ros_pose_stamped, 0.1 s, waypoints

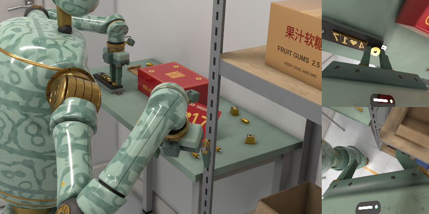R 324 -387 981, 32 43 -84, 80 -60 0, 110. L 367 467 848, -2 0 -100, 37 -93 -1, 25. Base. Camera -57 -1398 1581, 28 87 -40, 95 -30 2
right_pose: {position: {x: 0.3236, y: -0.3870, z: 0.9808}, orientation: {x: -0.858, y: -0.430, z: -0.252, w: 0.126}}
right_gripper: {position: 0.1100}
left_pose: {position: {x: 0.3667, y: 0.4669, z: 0.8477}, orientation: {x: -0.983, y: -0.186, z: 0.010, w: 0.001}}
left_gripper: {position: 0.0251}
base: {forward: 0.0000, left: 0.0000, turn_left: 0.000}

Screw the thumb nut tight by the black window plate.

right_pose: {position: {x: 0.3234, y: -0.3871, z: 0.9803}, orientation: {x: -0.856, y: -0.429, z: -0.255, w: 0.132}}
left_pose: {position: {x: 0.3663, y: 0.4666, z: 0.8479}, orientation: {x: -0.999, y: 0.050, z: 0.009, w: -0.002}}
left_gripper: {position: 0.0000}
base: {forward: 0.0003, left: -0.0004, turn_left: 0.000}
